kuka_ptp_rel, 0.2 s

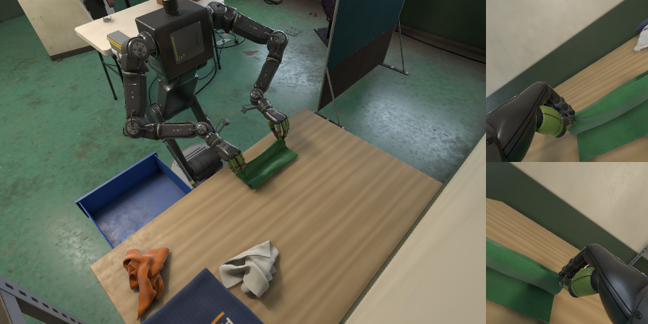R joints 25 31 -46 97 -15 -43 67, 592 -147 881, 53 12 -84, 85 -1 53, 0, tips 16 38 125, 22 51 126, 5 50 125, -13 47 121, -28 49 109. L joints 69 32 -108 96 -13 -60 116, 588 94 880, 53 -12 -84, -85 0 -53, 0, tips 16 -35 124, 21 -51 126, 3 -50 127, -12 -47 121, -28 -49 109. Torso joints 475. Base. Camera 1215 -667 1849, -50 42 -76, 68 73 -5

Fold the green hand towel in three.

R: PTP_REL {A1 -2.92, A2 -0.68, A3 1.22, A4 -0.24, A5 -5.04, A6 2.21, A7 2.26}
L: PTP_REL {A1 -2.20, A2 -0.15, A3 -0.15, A4 -0.29, A5 -4.11, A6 -1.39, A7 1.78}
L: GRIP(0.0)
